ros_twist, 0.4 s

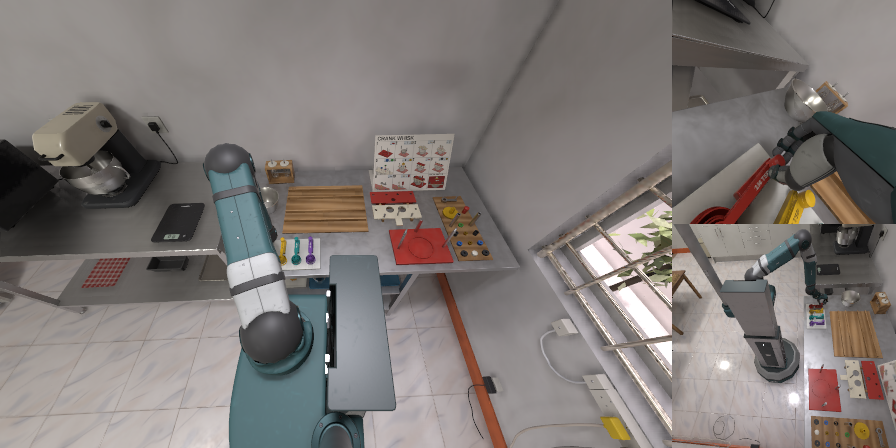R 248 -462 60, 6 -3 -100, 28 -96 4, 12, tips 15 33 124, 24 60 126, 6 60 125. Base. Head -90 53. Camera -60 98 922, 0 -60 -80, -100 0 0

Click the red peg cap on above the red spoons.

twist: {linear: {x: 0.000, y: 0.000, z: 0.000}, angular: {x: 0.00, y: 0.00, z: 0.00}}
gripper: {position: 0.031}
thumb: {thumb_x: -0.001, thumb_y: -0.022, thumb_z: 0.001}
index: {index_x: 0.001, index_y: 0.032, index_z: -0.002}
middle: {middle_x: 0.000, middle_y: 0.034, middle_z: -0.001}
cmd_vel: {linear: {x: 0.000, y: 0.000}, angular: {z: 0.000}}
head: {pan: 0.00, tilt: 0.00}
